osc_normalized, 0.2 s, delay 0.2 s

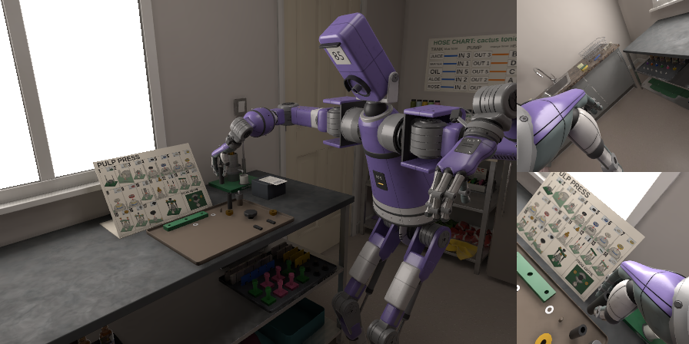R 428 -501 161, 0 0 -100, 48 -88 0, 11, tips 15 32 124, 24 60 125, 6 57 125, -10 43 56. L 329 453 321, 0 0 -100, -100 -9 0, 96, tips 15 12 123, 21 -106 124, 4 -106 125, -13 -107 122. Base. Camera 980 881 611, -44 -85 -29, -88 47 -3

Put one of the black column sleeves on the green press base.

[-0.174, -0.207, 0.096, 0.000, -0.001, -0.029, 1.00, 0.000, 0.000, 0.000, 0.000, 0.000, 0.000, 0.000, 0.000, 0.000, 0.000, 0.000, 0.000, 0.000, 0.000, 0.000, 0.000, 0.000, 0.000, -1.00, 0.000, 0.000, 0.000, 0.000, 0.000, 0.000, 0.000, 0.000, 0.000, 0.000, 0.000, 0.000, 0.000, 0.000, 0.000]
